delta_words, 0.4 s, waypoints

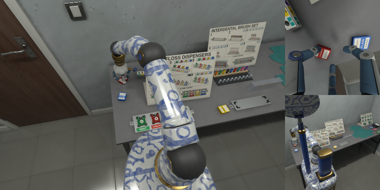R -131 734 607, 0 100 -1, -68 -1 -74, 66, tips 0 -42 147, 35 20 146, -35 20 146. Base. Head -10 57. Camera 798, 0 84 55, 100 0 0

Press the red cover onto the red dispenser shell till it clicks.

R left 6 down 11 away 38 tipaway 1 ccw 8 open 2t500501500i501501500m499500500 B500500500
